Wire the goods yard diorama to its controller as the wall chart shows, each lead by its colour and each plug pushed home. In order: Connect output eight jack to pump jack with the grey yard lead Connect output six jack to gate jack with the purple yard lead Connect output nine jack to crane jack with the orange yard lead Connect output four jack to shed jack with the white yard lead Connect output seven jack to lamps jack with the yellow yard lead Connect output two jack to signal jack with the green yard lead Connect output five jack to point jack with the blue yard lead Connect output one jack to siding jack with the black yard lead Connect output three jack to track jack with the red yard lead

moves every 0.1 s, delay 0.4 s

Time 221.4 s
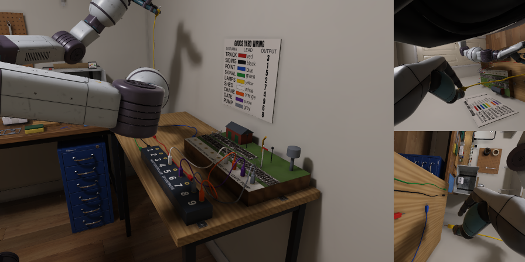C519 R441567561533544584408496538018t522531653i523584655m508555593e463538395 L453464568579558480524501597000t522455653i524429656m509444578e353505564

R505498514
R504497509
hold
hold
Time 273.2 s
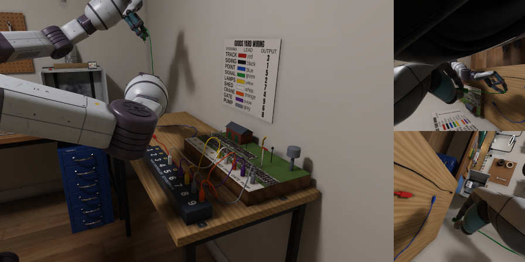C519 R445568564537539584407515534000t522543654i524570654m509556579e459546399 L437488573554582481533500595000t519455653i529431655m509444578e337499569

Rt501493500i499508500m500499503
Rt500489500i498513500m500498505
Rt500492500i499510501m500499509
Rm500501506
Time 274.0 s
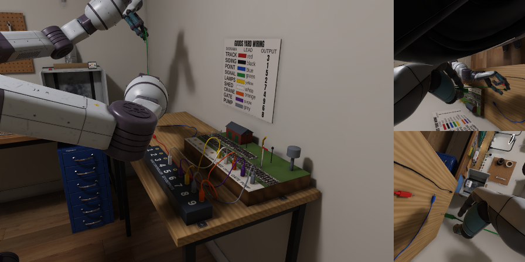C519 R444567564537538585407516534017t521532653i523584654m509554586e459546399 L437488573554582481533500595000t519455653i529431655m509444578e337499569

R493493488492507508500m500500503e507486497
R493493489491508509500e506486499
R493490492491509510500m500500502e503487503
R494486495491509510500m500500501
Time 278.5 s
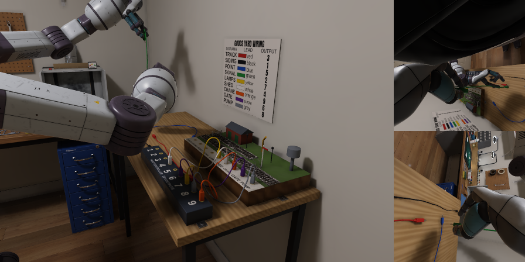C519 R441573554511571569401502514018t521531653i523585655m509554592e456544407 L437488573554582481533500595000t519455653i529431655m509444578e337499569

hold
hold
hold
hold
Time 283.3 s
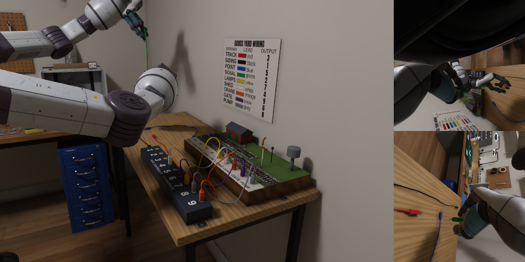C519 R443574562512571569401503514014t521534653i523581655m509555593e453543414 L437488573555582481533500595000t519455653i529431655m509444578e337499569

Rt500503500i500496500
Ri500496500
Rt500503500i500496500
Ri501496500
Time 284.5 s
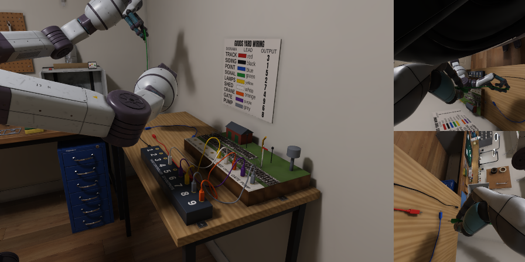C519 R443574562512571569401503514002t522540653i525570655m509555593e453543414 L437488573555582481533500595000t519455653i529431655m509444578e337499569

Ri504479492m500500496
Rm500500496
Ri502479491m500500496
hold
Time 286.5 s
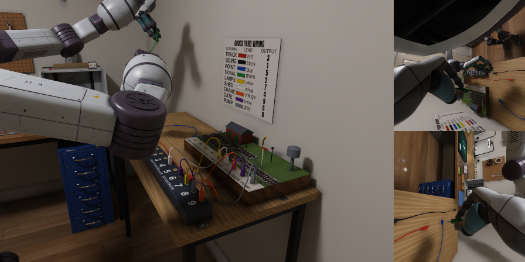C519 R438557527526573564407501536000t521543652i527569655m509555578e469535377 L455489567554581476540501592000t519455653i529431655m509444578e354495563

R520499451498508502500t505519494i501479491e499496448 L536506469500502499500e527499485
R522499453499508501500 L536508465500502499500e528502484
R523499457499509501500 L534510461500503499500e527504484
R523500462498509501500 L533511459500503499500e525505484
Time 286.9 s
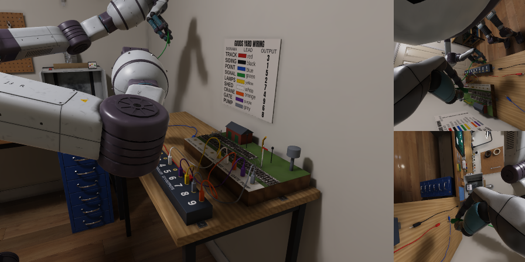C519 R443555504533574558413500550000t521543652i527569655m509556579e471534354 L470491557553580473544501590000t519455653i529431655m509444578e366494558

R521500471498509501500 L531512458500503499500e521504485
R518500479499509501500 L528515458499502499500
R513503487501510501500 L523522460496501500500
R509506494502511501500 L518531464492500501500
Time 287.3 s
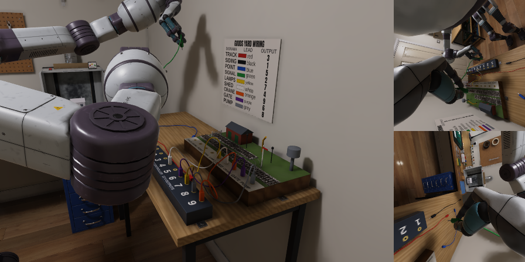C519 R452555485539575552420500560000t523542653i525569655m509556579e469532334 L485495541553580471548501588000t519455653i529431655m509444578e378495551

R506510497502511501500 L514539468491499502500
R505511499502510500500 L511543472492499502500e502531498
R504513499502508500500 L509546473493500502500e499530498
R503512498502507500500 L508546474493500501500
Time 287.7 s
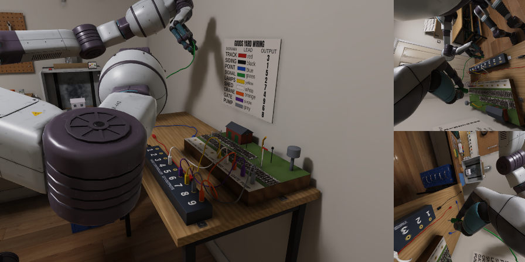C519 R459556479545576547430498571000t523542653i525569655m509556579e468533327 L496504523552578466549505587000t519455653i529431655m509444578e385502546

R503514498502507500500 L508548474493500501500
R503513499502507500500 L508548475494499502500
R503514500501507500500 L507549476494499502500
R503513500501507500500 L507548477494499501500
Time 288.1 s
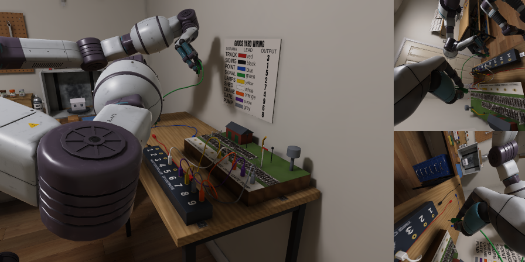C519 R461561478550575543440495580000t523542653i525569655m509556579e466537325 L500523511550576458548516586000t519455653i529431655m509444578e386515544

R502514500502508500500 L507547476494500501500
R502513499503508500500 L507547475494500502500
R502513499503508500500 L508547474493499502500e504528485
R503513500502509500500t502520493i503480492 L509546474493499502500e505526484
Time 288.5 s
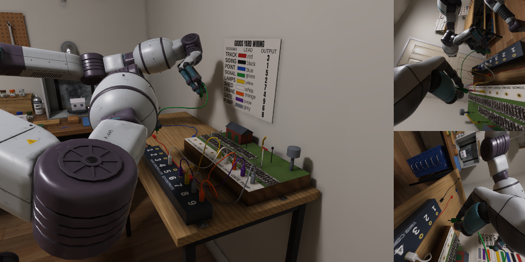C519 R463567477554575539448493585000t523542653i525569655m509556579e464543324 L504544500548573452547524585000t519455653i529431655m509444578e387530540

R502514501502510500500 L509541475494499501500e507523483
R502513502503511501500 L509535476495500501500
R502511502503509500500 L509525479
R501511501502506500500 L508521482
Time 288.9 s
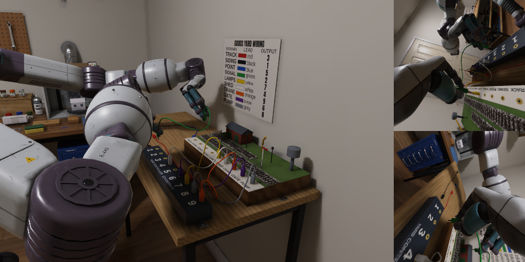C519 R464573477558574534459490591000t523542653i524569655m509556579e460551325 L507564489547570446545534582000t519455653i529431655m509444578e389542533

R501510501 L507515485
R501508502500501499500 L506511489
Re501500501 L503506494
L501502498
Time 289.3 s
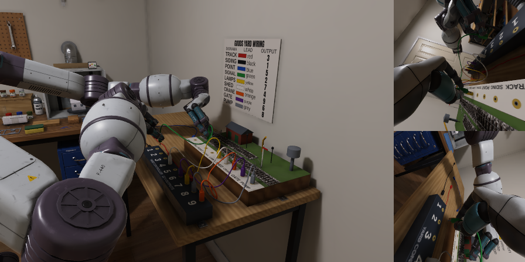C519 R465578478561573529471486595000t522543652i524569655m509556579e457560327 L511576480546568442545538581000t519455653i529431655m509444578e393548526

R499500500500500500500
hold
R500500500
hold
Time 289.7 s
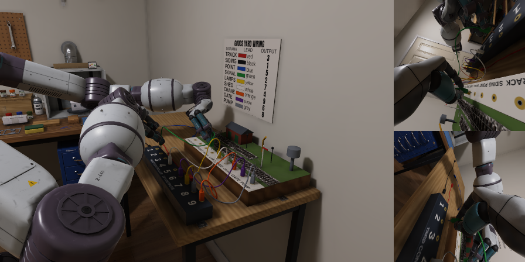C519 R465580478562573529472486595000t522543652i524569655m509556579e457560327 L513579477546568442545538581000t519455653i529431655m509444578e394550524

R500501500
R499506499498500499500 L501502499
R498511499496500497500 L502504498501500501500
R499511499 L502505498
R500507500 L501504499
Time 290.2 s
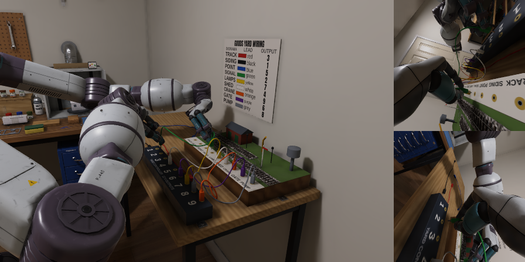C519 R465580478562573529472486595000t522543652i524569655m509556579e456561327 L513579477546568443545538581000t519455653i529431655m509444578e394550524

R500506499 L500505500
R500506500 L500505500
R500506500 L500505500
R500504500 L500505500
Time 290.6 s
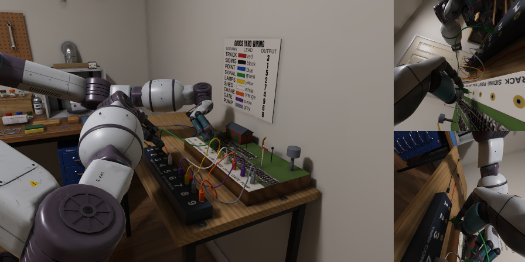C519 R465584478564572526472490595000t522543652i524569655m509556579e456562328 L513581476545569443545538581000t519455653i529431655m509444578e395550523

R500503499 Le500498501
hold
hold
hold
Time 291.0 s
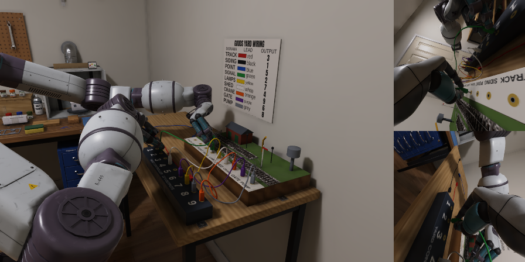C519 R465586478564572526472490595000t522543652i524569655m509556579e455563327 L513583476545568443545538581000t519455653i529431655m509444578e395551522

R501502500
hold
hold
Rt504527489i506471486 L501501501500500501500t507471488i502531485
R501502500499500501500t503529488i506469485 L502501501500500502500t507469487i502533484
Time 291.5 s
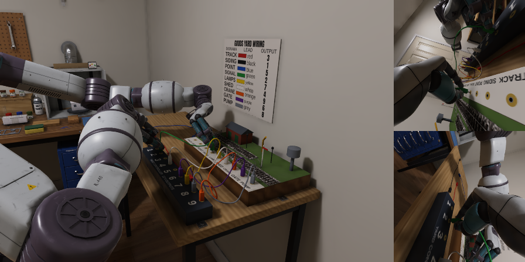C519 R465586478564572527472490595000t522543652i524569655m509556579e455563327 L513583476545568443545538581000t519455653i529431655m509444578e395550522

Rt504531488i507468485 Lt508468487
Ri506468484 L501501499i506533484
R501503499 L500502500
R501504499 L500503500
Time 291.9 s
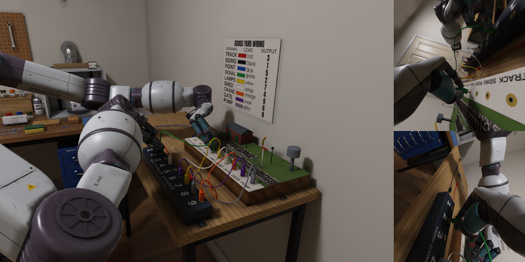C519 R465586478564572527472490595000t522543652i524569655m509556579e455563327 L513583477545569443544538581000t518455653i526431655m509444578e396550522

R501506499 L501505500
R502507499 L501507500
R502508499 L502508500
R502509498 L502509501
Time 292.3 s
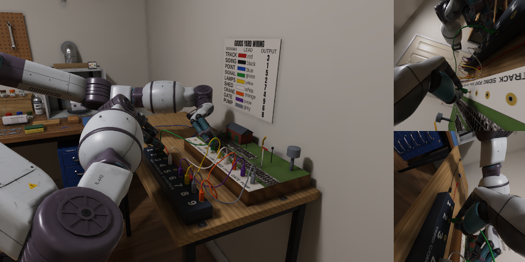C519 R465586478564573526472490595000t521544652i525569655m509556579e455563327 L514583477544569443544538581000t517455653i524431655m509444578e396550522

R502510498 L502510501
R503512498 L502511501
R503513498 L503512501
R503514498 L503513501
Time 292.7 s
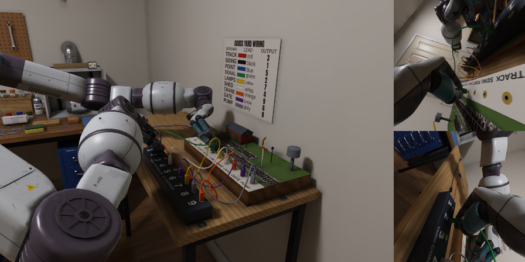C519 R465587478564572527472490595000t521544652i525569655m509556579e455563327 L514584477544569443544539581000t517455653i524431655m509444578e397550521

L503512501500499501500t509469487
hold
hold
L502510499
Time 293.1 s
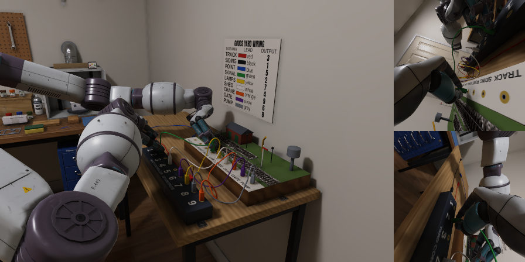C519 R465589477564572527472490595000t520545652i525570655m509556579e454564326 L513586477544569443545539581000t515453652i524430655m509444578e397550520

L502510498
L502510499
L503508500
L505507503
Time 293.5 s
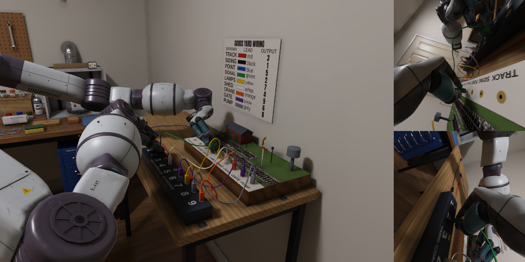C519 R465589477564572527472489595000t520545652i525570655m509556579e454564326 L513586477545569442544539581000t513452651i524430655m509444578e396551520

L506508505
hold
L505508503
L504509501
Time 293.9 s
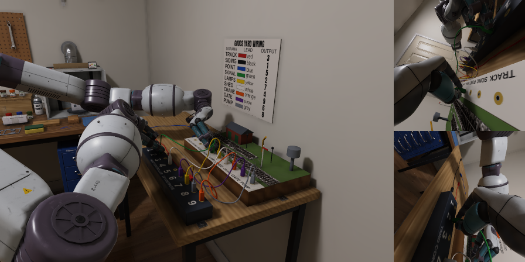C519 R465589477564572527472489595000t519545652i525570655m509556579e454564326 L513587476544569443544539581000t513452651i524430655m509444578e396551520

L504509500
hold
hold
hold
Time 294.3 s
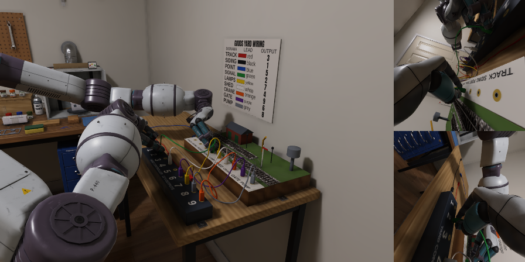C519 R465589477564572527472489595000t519545652i525570655m509556579e454564326 L513587477544569442544539581000t513451651i524429656m509444578e397551519

R502504501 L502505499
R501500502 L501501499
R501498502 L502500499
R500498501 L502498499
R500498500
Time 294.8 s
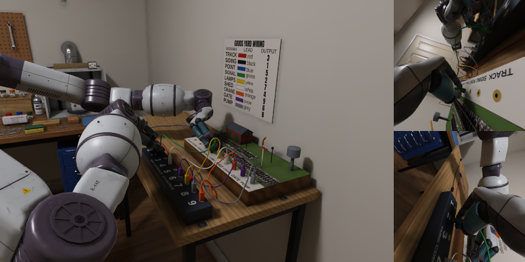C519 R465589477564572527472490595000t520545652i525570655m509556579e454564327 L513587477544569442544539581000t513451651i524429655m509444578e396551520

Rt504530487
R500502500 L501503499
R500505500t503523491i504475489 L501506500t508477492i505526489
R500505500t501508498i501491497 L501506500t503492498i502509497
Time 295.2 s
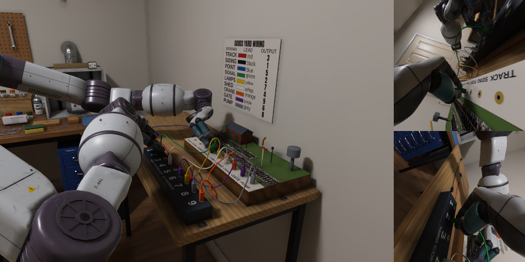C519 R465588478563573526472490596000t521544652i525570655m509556579e455564327 L513587477544569443544539581000t514452651i524430655m509444578e396552521

Rt501500500i501500500 Lt501501500i500499500
Rt501499500i501501500 Lt501501500
R501504500t502499500 L502505499
Ri501501500 Lt501501500i500500499
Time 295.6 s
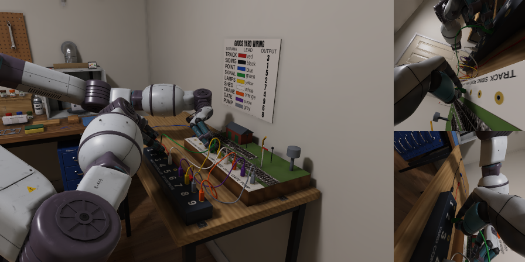C519 R465589478564573526472490595000t519544652i524570655m509556579e454564327 L513587477544569443544539581000t513452651i524429655m509444578e396552520

Rt501498500i500503500 Lt501503500i500498499
Rt501493500i499508499m500499504 Lt504508501i499494499m500501503
Rt501490500i498510499m500498509 Lt507513501i498490499m500501505
Rt501493501i498507500m500498509 Lt506509501i498492500m500501510
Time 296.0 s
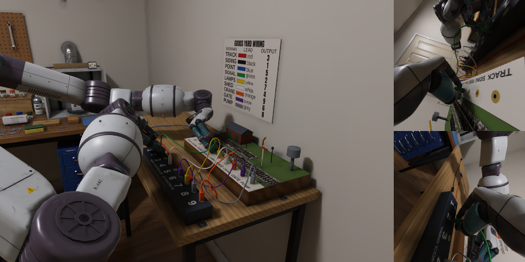C519 R465590478563573526472490595002t520542653i525572655m509556579e454564327 L514588476544569443544539581000t513454652i524427656m509444578e396552520

Rt500498501m500499509 Lt506507501i500496500
Rm500500503 Lt506505502i500500501m500500504
Rm500500503 Lt507506502i500501500m500500503
Rm500500503 Lt508506502m500500503
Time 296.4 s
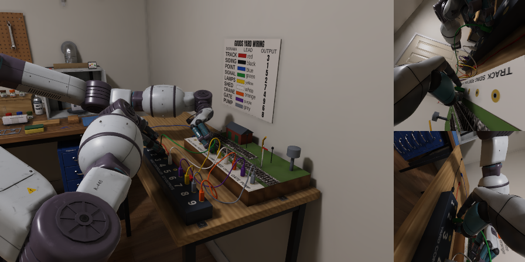C519 R465590478563573526472490595012t521535653i524580654m509554585e454564327 L514588476544569443544539581008t516461652i523420654m509445582e396552520

Lt508506502
Lt509507502m500500503
Lt509507502
R500501500t500499500i499501500 L498504503t506503502i500501500e498498504
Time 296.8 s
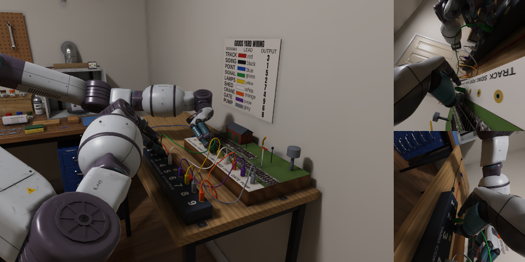C519 R465590478563573526472490595013t521534654i523582655m509554591e454564327 L514587476545569443544539581010t518463652i523418655m509446590e396552520

R497500499t500497500i499503500 L490502508t504500500i501503499
R494498498 L482499515t504492499i502510498m500500498
R490497497 L474495524t504484495i503517495m500501496
R488496496 L471490531t503482495i503517495
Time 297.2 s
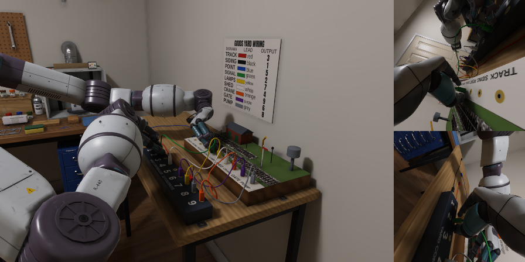C519 R465590478563573526472490595013t521534654i523582655m509554593e454565327 L514587476545569443544538581011t519463653i523418655m509446592e396551521

R486495495e499499498 L473488538501496504500t499507502i498493502m500499502e470496531
R485494494e500499498 L476487543503492509500e471489532
R486494493e499500497 L479485547504490511500e473486531
R487493493e499500496 L481483547504489511500e474484528
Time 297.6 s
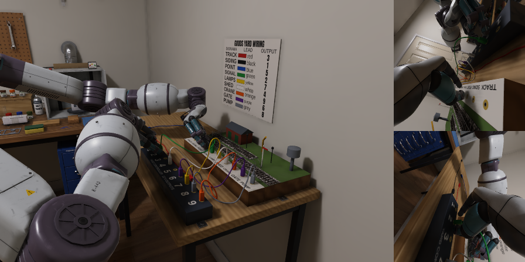C519 R461589476563573526472490595017t521531654i523584655m509554593e453565326 L504585485545569444543538582000t523450649i526433651m509447589e386554530

R490490492e500497495 L479477544504488511500e472482528
R492489490e501494494 L476475540504488512500e470481528
R495488489499499500500 L472482540504488512500e468483526
R498486489498498500500 L470490542504488511500e467485524
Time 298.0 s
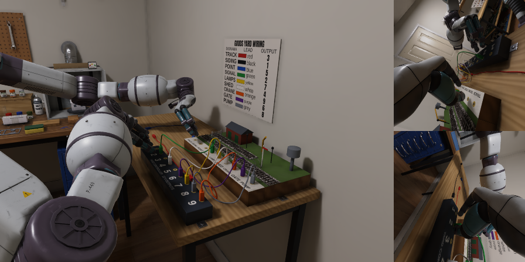C519 R455586473563573526472490595018t521531654i523584655m509554593e453565325 L494579505542578454526539589009t521463653i523421655m509445592e373548544

R500486490498497500500 L470498543504488511500e467487521
R503487491498497500500 L471502544504489511500e470487518
R504486491498497500500 L471504544504489512500e471486516
R504486490498497500500 L471504544504488512500
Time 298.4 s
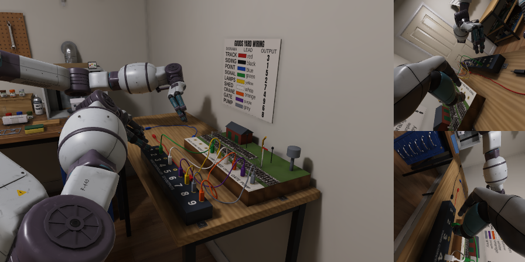C519 R453580469563573526470491595018t521531654i523584655m509554593e454561321 L482571523535587466502535594010t521463653i523421655m509445592e359541555

R505486490498497500500 L471504544504488511500
R506486491498497500500 L471503544504488511500
R507486491498497500500 L471504544505488512500e478485510
R506487491498497500500 L471504545505489512500e480484509
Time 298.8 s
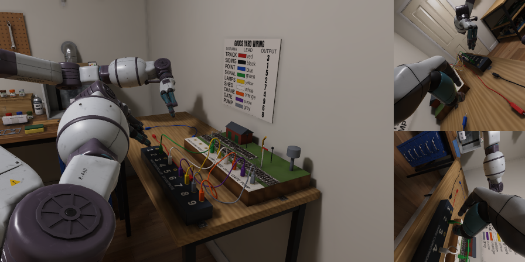C519 R454574465562573527466494594018t521531654i523584655m509554593e457554317 L469573542525594477480528594010t521463653i523421655m509445592e347535562

R506486491499497500500 L471505545505489511500e482486508
R506487491498497500500 L472507543505488511500
R506486491498497500500 L475511539504489511500
R505489492498498500500 L479518533504490510500
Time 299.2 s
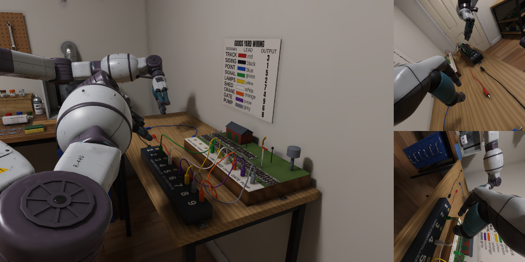C519 R456568461562574528461497592018t521531654i523584655m509554593e458547313 L456574561512598486460518590010t521463653i523421655m509445592e337530566

R504491494499498500500 L488525519504491509500
R503493495499498500500 L496526507503493507500
R502496497 L500517500
R502498499 L501505500501499501500
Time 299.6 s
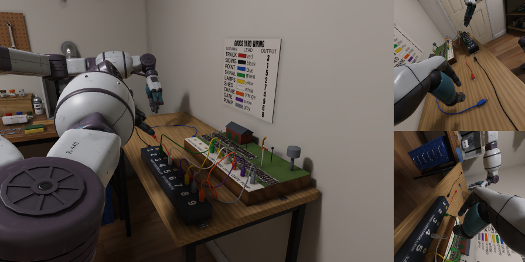C519 R459563457561574529458499591018t521531654i523584655m509554593e459541309 L444579578499600492444506583010t521463653i523421655m509445592e331527568

hold
hold
hold
hold
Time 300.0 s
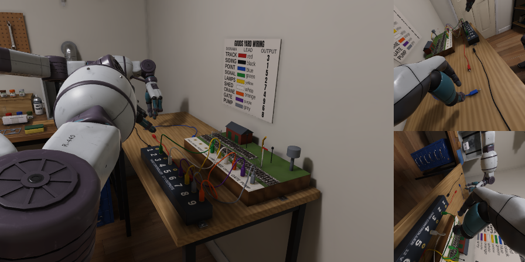C519 R460561456560574529456500590018t521531654i523584655m509554593e459539308 L443587580492600494439500579010t521463653i523421655m509445592e331529567

L494509496e492499502
L489518493
L488522494
L491519495500501499500
L494517497
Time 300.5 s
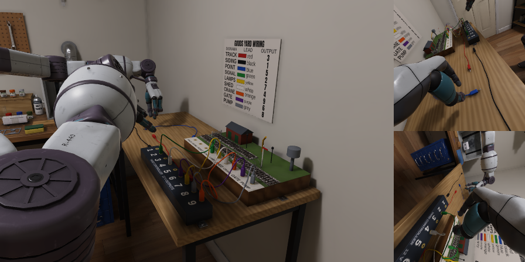C519 R460561456560574529456500590018t521531654i523584655m509554593e459539308 L443587580493600494439500579010t521463653i523421655m509445592e330529568

L497514498
L499512500
L500510500
L500508500
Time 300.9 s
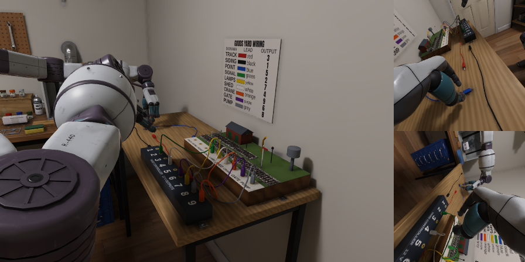C519 R459561456560574529456500590018t521531654i523584655m509554593e459539308 L438595577493600495439500579010t521463653i523421655m509445592e326531568

L500506500
L500504500
hold
Lt500496500i500501500
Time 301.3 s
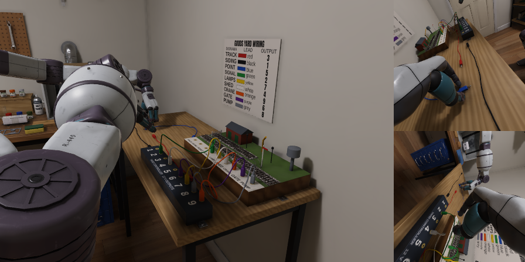C519 R460561456560574529456500590018t521531654i523584655m509554593e459539308 L438600577493600495439500579010t521463653i523421655m509445592e326533567

Lt500493500i500504500
hold
Lt500493499i501504500
Lt500492499i501504500
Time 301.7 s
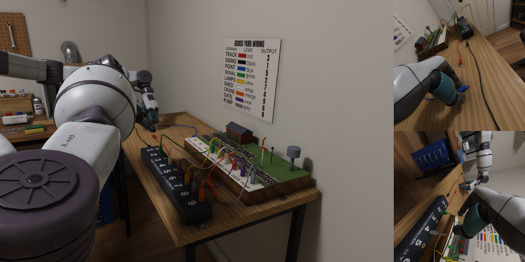C519 R459561456560574529456500590018t521531654i523584655m509554593e459539308 L438600577493600495439500579010t521463654i523421655m509445592e326533567

Lt500492499i501504500
Li500504500
Lt500498499i499500500
Lt500493497i500505498m500501499
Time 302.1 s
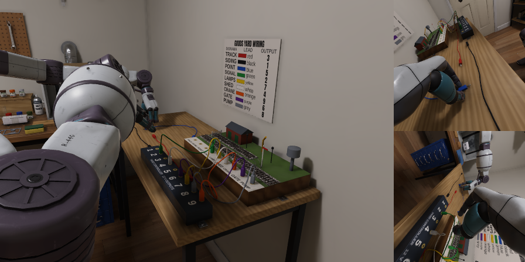C519 R459561456560574529456500590018t521531654i523584655m509554593e459539308 L438600577493600495439499579003t521459654i524425655m509445592e326533567

Lt501488496i502510497m500501496
Lt501485495i502513495
R500500500 Lm500500496
Li502512496m500500496
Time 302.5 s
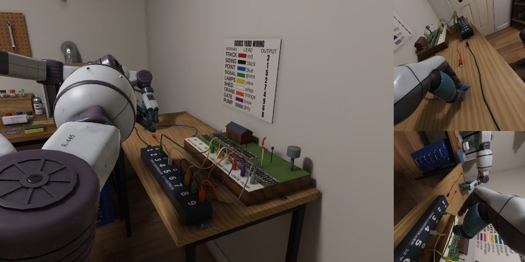C519 R459561456560574529456500590018t521531654i523584655m509554593e459539308 L438600577493600495439500579000t521457653i524427655m509445592e326533567

Lm500500496
Lt502487496m500500496
L500502500
L500497500m500500496
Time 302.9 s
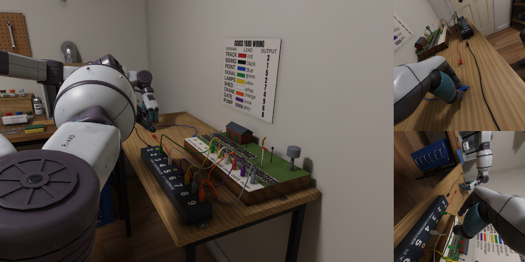C519 R459561456560574529456500590018t521531654i523584655m509554593e459539308 L438600577493600495439500579000t521455653i524428654m509446587e326533567

L499489500
L499480501m500500496e497489503
L499474503500499500500
L499470511496495499500m500499498
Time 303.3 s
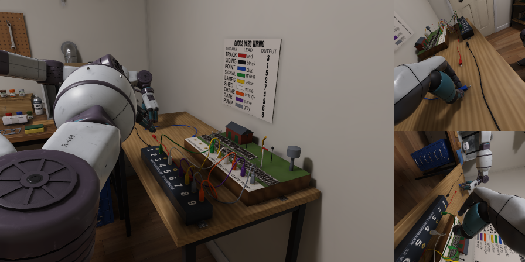C519 R459561456560574529456500590018t521531654i523584655m509554593e459539308 L438600577493600495439500579000t521455653i524428654m509446583e326533567

L498468520491490499500
L496469527487487499500
L496470530486486498500
L495472532487486498500
